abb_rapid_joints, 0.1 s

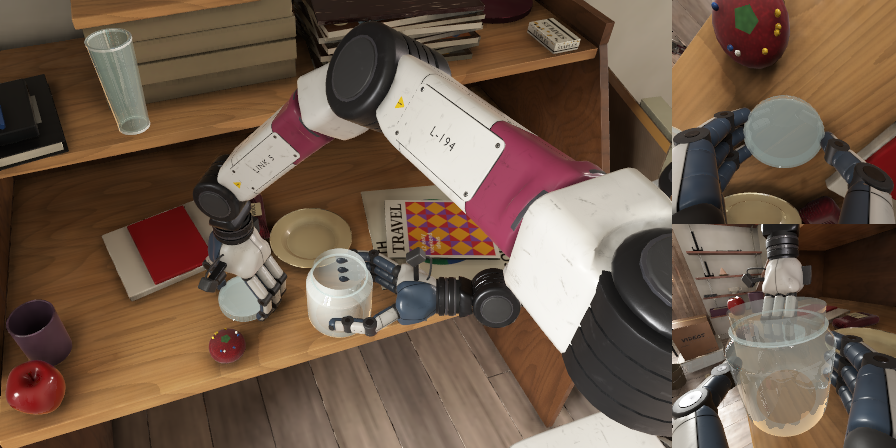R joints 59 -12 59 51 -82 35 68, 501 301 730, 43 90 -10, 90 -43 0, 94, tips 0 -58 145, 23 54 147, 0 54 147, -23 54 147. L joints 98 4 -34 65 56 -42 171, 580 447 698, 0 0 -100, 72 69 0, 80, tips 0 49 145, 23 -44 147, 0 -49 147, -23 -42 147. Torso joints 191. Camera -54 497 1477, 67 -22 -71, -32 -95 -1
T_ROB_R: MoveAbsJ [58.8,-12.1,59.3,50.5,-82.5,34.8,67.7], vmax, fine, tool0;
T_ROB_R: g_MoveTo 93.9;
T_ROB_R: Set_thumb [0.0,-57.8,144.9];
T_ROB_R: Set_index [23.0,53.7,146.8];
T_ROB_R: Set_middle [0.0,53.7,146.8];
T_ROB_R: Set_ring [-23.0,53.7,146.8];
T_ROB_L: MoveAbsJ [98.3,3.9,-34.3,64.7,56.4,-42.3,171.2], vmax, fine, tool0;
T_ROB_L: g_MoveTo 80.4;
T_ROB_L: Set_thumb [0.0,49.1,144.9];
T_ROB_L: Set_index [23.0,-44.1,146.5];
T_ROB_L: Set_middle [0.0,-48.9,146.6];
T_ROB_L: Set_ring [-23.0,-42.3,146.7];
Set_torso [191.0];

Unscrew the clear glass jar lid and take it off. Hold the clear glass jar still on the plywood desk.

T_ROB_R: MoveAbsJ [58.8,-12.1,59.3,50.4,-82.5,34.7,67.7], vmax, fine, tool0;
T_ROB_R: g_MoveTo 79.4;
T_ROB_R: Set_thumb [0.0,-15.9,140.9];
T_ROB_R: Set_index [23.0,32.6,146.8];
T_ROB_R: Set_middle [0.0,32.7,146.8];
T_ROB_R: Set_ring [-23.0,33.7,146.8];
T_ROB_L: MoveAbsJ [98.5,3.8,-34.3,64.9,56.4,-42.3,171.1], vmax, fine, tool0;
T_ROB_L: g_MoveTo 66.9;
T_ROB_L: Set_thumb [0.0,44.2,144.9];
T_ROB_L: Set_index [23.0,-41.6,146.5];
T_ROB_L: Set_middle [0.0,-46.5,146.6];
T_ROB_L: Set_ring [-23.0,-39.8,146.7];
